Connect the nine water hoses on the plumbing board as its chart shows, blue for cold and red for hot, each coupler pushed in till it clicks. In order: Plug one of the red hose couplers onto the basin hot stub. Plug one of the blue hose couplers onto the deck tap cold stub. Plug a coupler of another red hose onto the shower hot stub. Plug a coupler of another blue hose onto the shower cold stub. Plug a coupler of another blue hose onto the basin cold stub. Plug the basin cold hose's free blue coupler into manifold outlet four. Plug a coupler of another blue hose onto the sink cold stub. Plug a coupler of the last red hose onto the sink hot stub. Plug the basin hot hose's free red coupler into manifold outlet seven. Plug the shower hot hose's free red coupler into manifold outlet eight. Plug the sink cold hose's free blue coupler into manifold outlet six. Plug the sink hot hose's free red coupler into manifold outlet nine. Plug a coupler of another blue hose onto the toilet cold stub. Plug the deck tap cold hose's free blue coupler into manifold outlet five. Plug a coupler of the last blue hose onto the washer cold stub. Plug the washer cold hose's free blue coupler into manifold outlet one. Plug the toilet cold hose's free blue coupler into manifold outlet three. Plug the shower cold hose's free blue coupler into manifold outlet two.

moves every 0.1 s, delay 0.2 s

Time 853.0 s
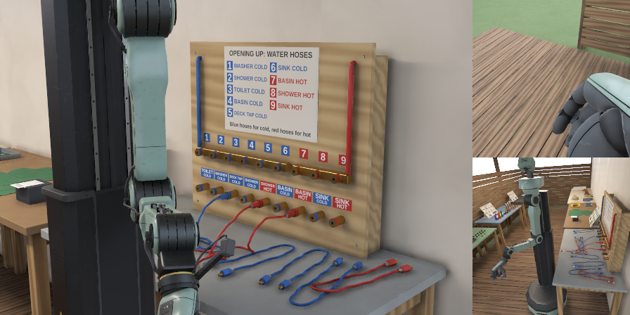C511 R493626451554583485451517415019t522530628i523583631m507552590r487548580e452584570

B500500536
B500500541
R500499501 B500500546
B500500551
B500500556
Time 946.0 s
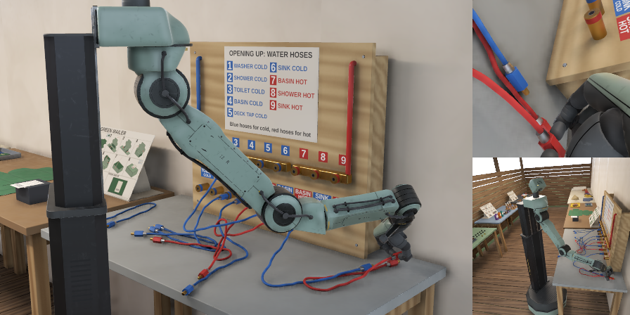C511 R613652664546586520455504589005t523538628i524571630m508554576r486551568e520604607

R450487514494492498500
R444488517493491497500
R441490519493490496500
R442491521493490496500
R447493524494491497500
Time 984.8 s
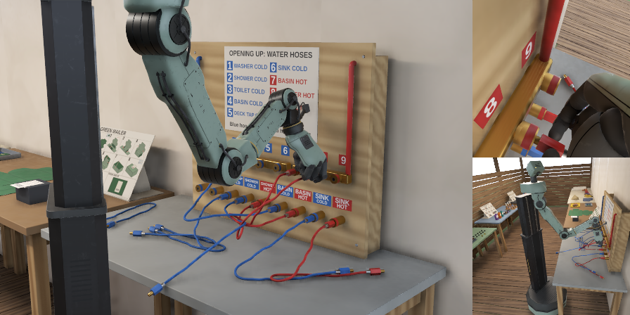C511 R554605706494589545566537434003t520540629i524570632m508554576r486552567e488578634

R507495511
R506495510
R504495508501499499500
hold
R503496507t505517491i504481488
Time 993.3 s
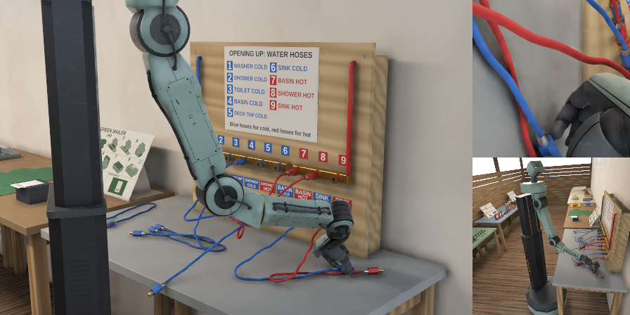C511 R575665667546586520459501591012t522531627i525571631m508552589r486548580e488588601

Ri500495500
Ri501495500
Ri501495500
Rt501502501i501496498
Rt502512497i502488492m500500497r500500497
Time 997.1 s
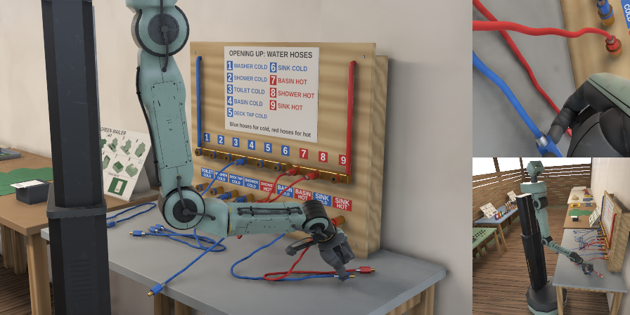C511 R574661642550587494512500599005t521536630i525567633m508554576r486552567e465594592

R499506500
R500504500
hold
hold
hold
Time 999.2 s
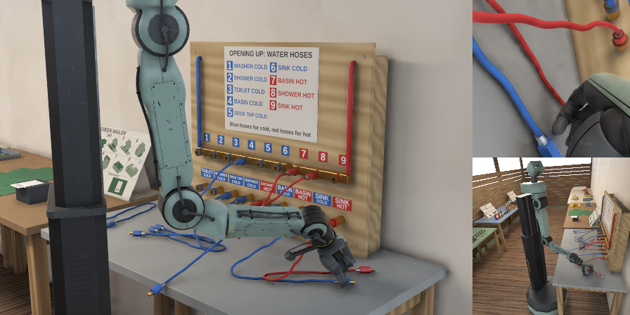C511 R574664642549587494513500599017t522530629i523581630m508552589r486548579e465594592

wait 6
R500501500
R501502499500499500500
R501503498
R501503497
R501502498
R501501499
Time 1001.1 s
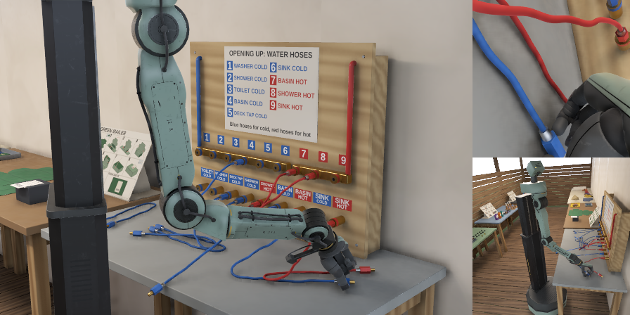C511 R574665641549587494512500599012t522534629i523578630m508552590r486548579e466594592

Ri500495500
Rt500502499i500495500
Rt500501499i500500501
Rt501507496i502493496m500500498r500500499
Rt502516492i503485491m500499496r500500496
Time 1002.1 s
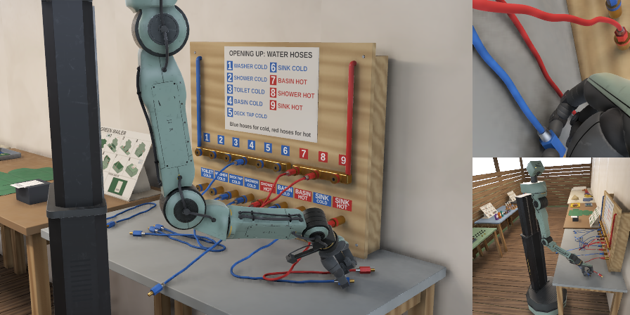C511 R574665641549587494512500599003t522539628i526570630m508552585r486549575e466594592

R500498500t502509496m500500496r500501497
R498487498500499500500m500500496r500501497
R495474494m500501497r500501497
R487467485498497500500t501511495i502489494m500501498
R478465475497496500500t501514494i503487493m500502498r500501498
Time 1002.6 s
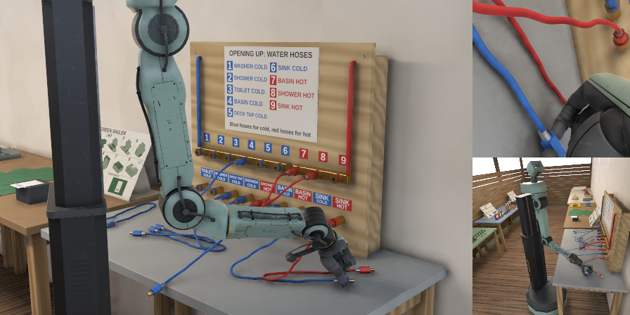C511 R574662640550587495511500599003t523539628i524570630m508552578r486550570e463594592

R470469467497495501500t501516492i503485491r500501499
R464473464497493501500t502518491i504483490r500501499
R460474466497492502500t502520489i503481488
R457474471496491504500t503522488i505479487
R455470481495489507500
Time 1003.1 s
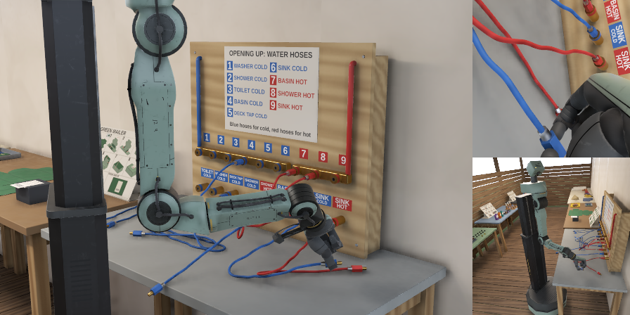C511 R558644625550587496501504600004t523539628i524570630m508554576r486551567e447594589

R455465492494487509500
R458462505493487509500t502522488
R461461516493488508500
R466464524493490505500
R471468528493492501500
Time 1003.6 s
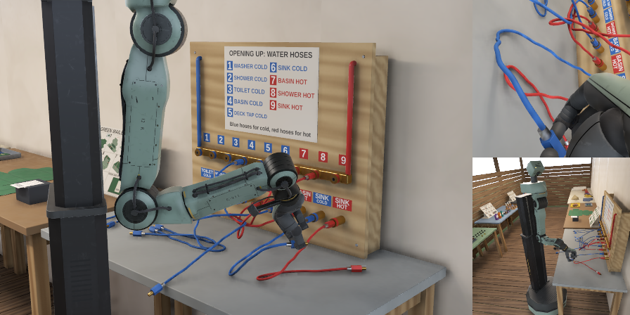C511 R534626620541591497478513597003t523539628i524570630m508554576r486552567e440593589

R475472531495493499500
R480476533497494497500
R483478533498495496500
R484479536500495495500
R485480541502493495500
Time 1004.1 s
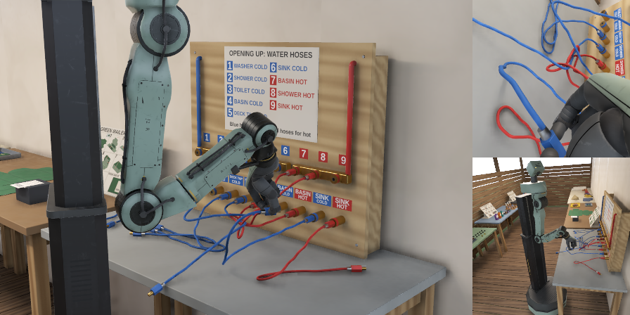C511 R520610636544590493467524591003t523539628i524570630m508554576r486552567e443593583

R486482543503492495500
R488484545502493496500
R490485547500493497500
R491487551499492497500
R492489557498491498500
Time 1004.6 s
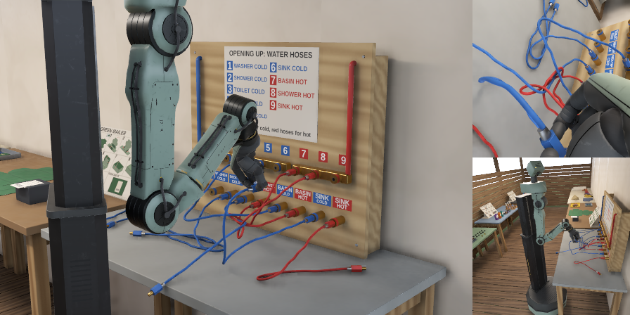C511 R513599658553585499459527587003t523539628i524570630m508554576r486552567e454594588

R494493560498491498500
R498498561498491499500
R502505561498492499500
R506510560498492499500
R511514558498492499500
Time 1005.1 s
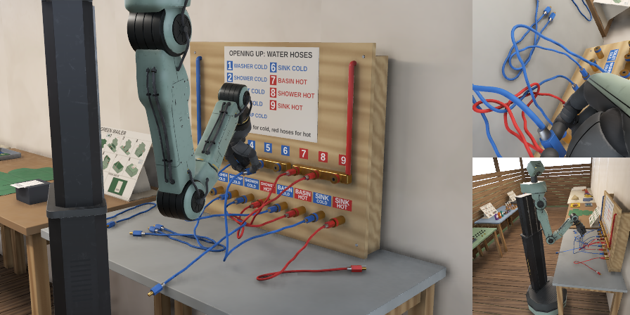C511 R510596689557582503447533578003t523539628i524570630m508554576r486552567e467591612

R516516555499492498500
R518515550500493498500
R519512543500494499500
R520509535500496500500t502521489i505479486
R520506528
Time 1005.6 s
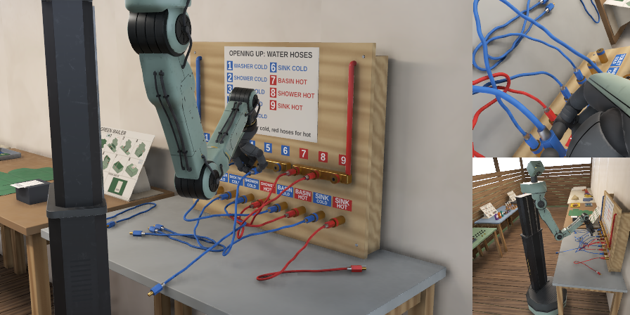C511 R517604719559581506439539569003t523539628i524570630m508554576r486552567e475584631

R514503517501499500500
R506501506
hold
Rt501517492i504482489m500500499r500501499
Rt500513495i503486492m500501498r500501498
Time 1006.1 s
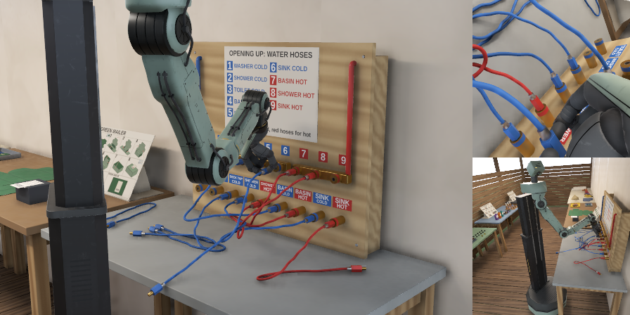C511 R524606729559581507437539567003t523539628i524570630m508554576r486552567e478580637

Rt500508497i502490494
R502500503r499500500
R503500504m500500501r500500501
R503500505
R503500506
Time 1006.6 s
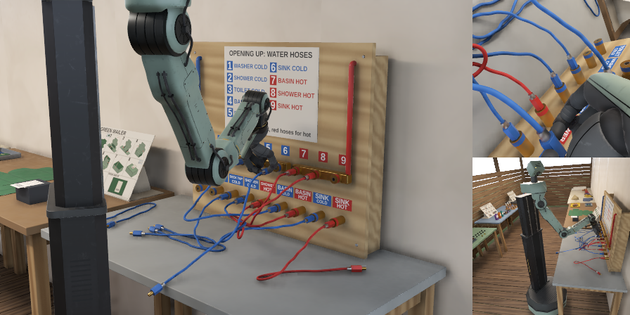C511 R525606730559581508437539567005t522538628i524570630m508555574r486552566e479579638

R503500505
R502500503
R502499502
R503499502499499501500
R503499502498498502500
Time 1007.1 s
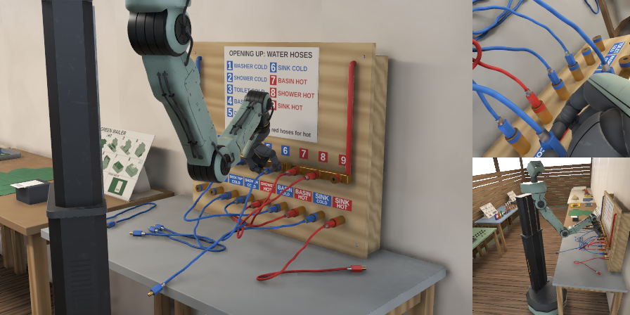C511 R526607732559581508437539567005t522538629i524570630m508555575r486552567e480578639

R503498501497497503500
R504497501496496504500t501510496i502490494m500499501r500499501
R504497502496496504500t501513495i503487493
R504497502497498503500t501515493i503485491
Rt501518492i503483490
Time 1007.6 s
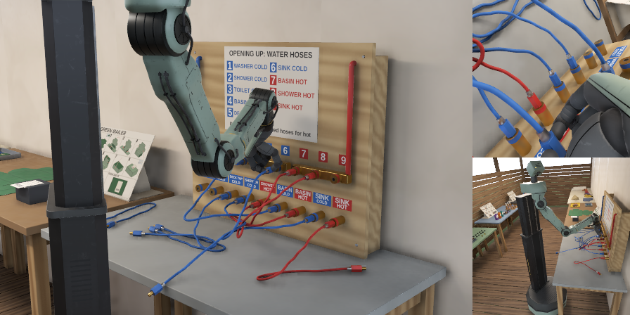C511 R527606733554584506432539562005t523538629i524570630m508554575r486552567e484574644

Rt501520490i503481488
Rt502522489i505479486
R503498501
hold
R505498503501502500500
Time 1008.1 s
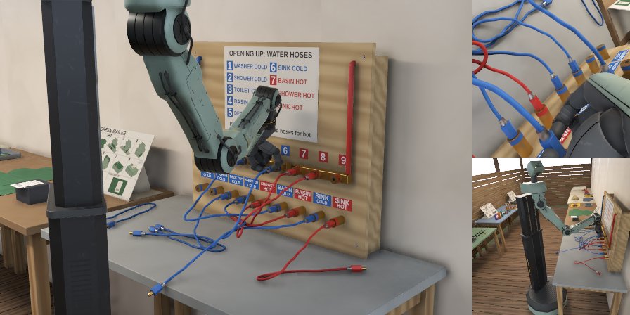C511 R528606733553585505430539560004t523539628i524570630m508554576r486552567e484574644

R507498505501503499500
R509498506501503499500
R511497506
R513496506
R514496507t502522488i505479487
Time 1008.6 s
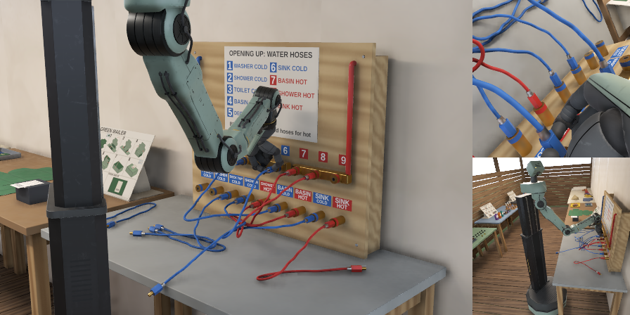C511 R528606734553585504432539562003t523540628i524570630m508554576r486552567e485573645

R513496507
hold
hold
R506498503t500514493i503484492
R503500502t500503499i501496499
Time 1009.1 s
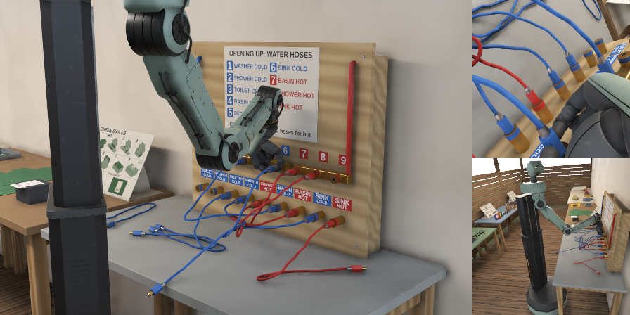C511 R530606735553585504432540562003t525541627i524572630m508554576r486552567e486572646

R502500502t500499500i500499500
R502500502i500501500
Rt500499500
R501501501i500501500
R500500500t500496501i500503499
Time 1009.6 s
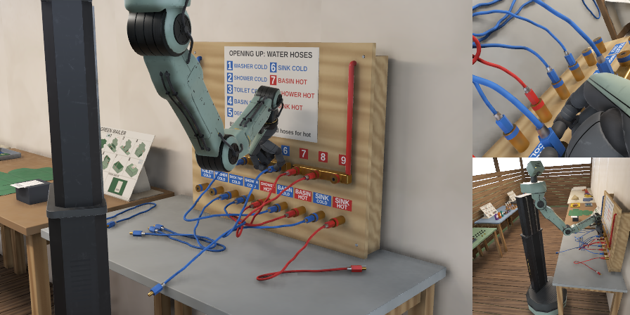C511 R530606735553584504433539563005t525539628i524573631m508554576r486552567e485572646

R498498499t499491502i499509499m500499505r500498504
R490490496t498489501i499510500m500499507r500499506
R482481492t498494500i499506500m500500507r500499506
R475478481501503501500t499499499m500500507r500499507
R474479469502506501500t499502500m500500506r500499506
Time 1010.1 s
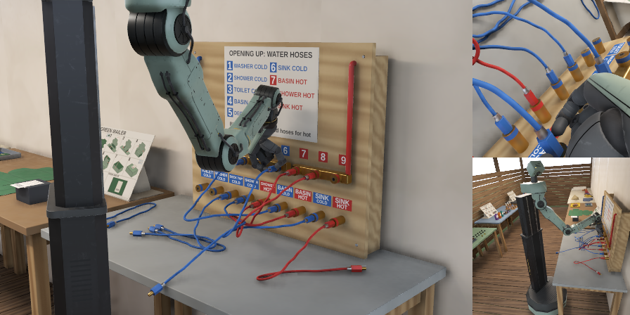C511 R527603734553584505433539563020t523529629i523583630m508553581r486550572e484573645

R489481456504508502500m500499505r500499504
R508484448504510503500r500499502
R523488447504511503500
R532491450504511502500
R537496452504511502500
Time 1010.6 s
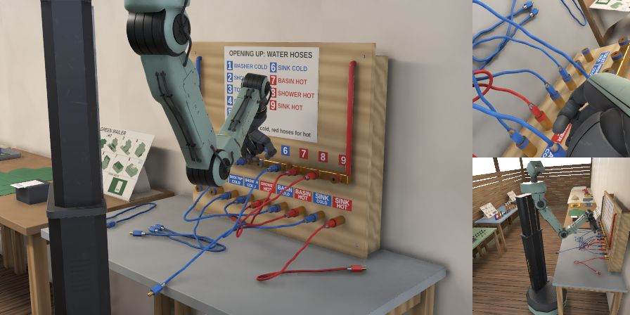C511 R522592713551586504441532574018t522530629i523583630m508552589r486548579e480583630

R539502455505512502500
R542512458505512501500
R543520462506512500500
R543527467506512500500
R541532472506512500500
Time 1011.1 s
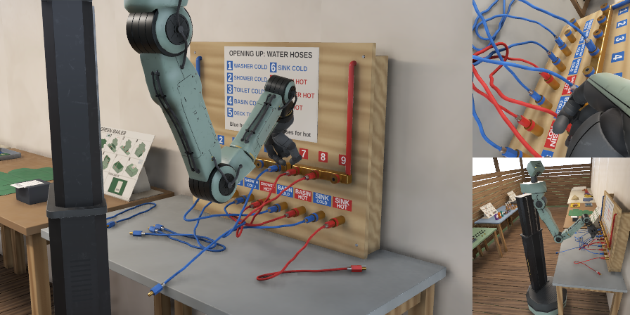C511 R543594689549587503457522588018t522530629i523583630m508552589r486548579e483587614

R540538476506512499500
R539541479506512499500
R537543481506512499500
R536544482505511498500
R534546483505510497500
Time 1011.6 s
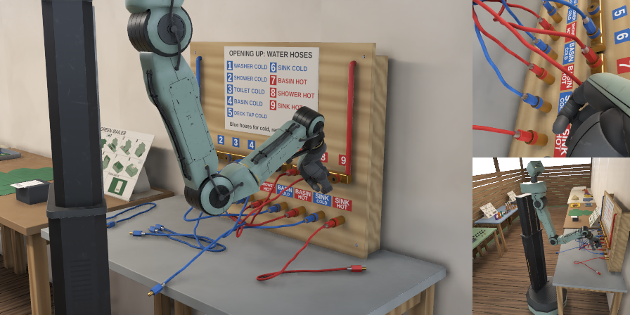C511 R566613675548588502478510597018t522530629i523583630m508552589r486548579e481590604

R531547484505510497500
R525545486504509498500
R519541488504507498500
R512536492503505498500
R505530495501503498500
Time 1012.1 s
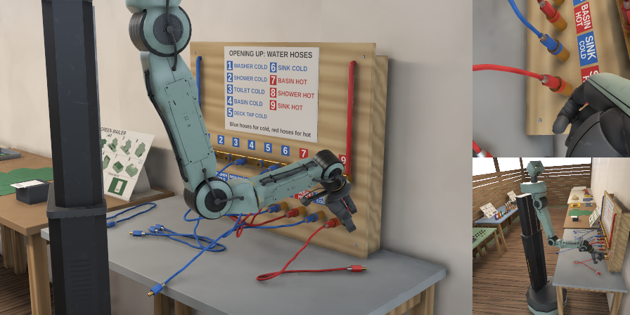C511 R582638667550587500496502600018t522530629i523583630m508552589r486548579e481590601

R501517498
hold
hold
hold
R503512501
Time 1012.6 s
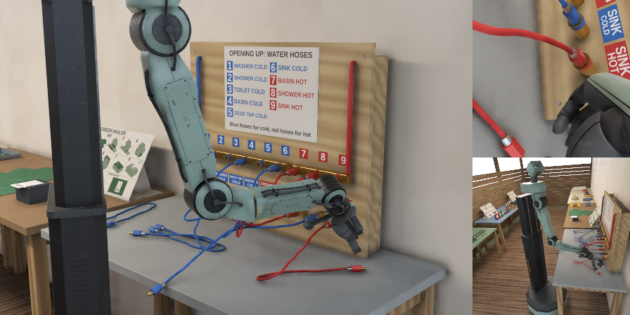C511 R585648665552586500500500600018t522530629i523583630m508552589r486548579e481591600

R505524501501499501500
R505528501
R504525501500499501500
R502521500
R501517500
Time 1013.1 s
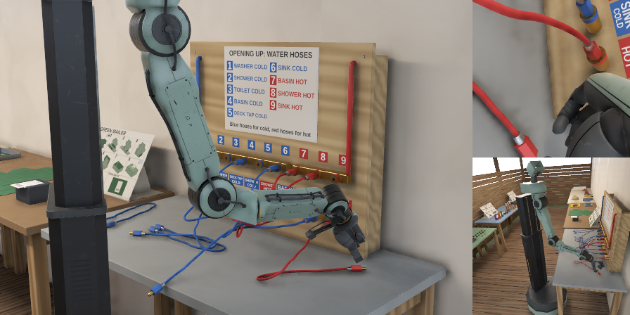C511 R586658665551586501499500600018t522530629i523583630m508552589r486548579e485589602

R500513500
R500508500
R500504500
R500502500500500501500
hold
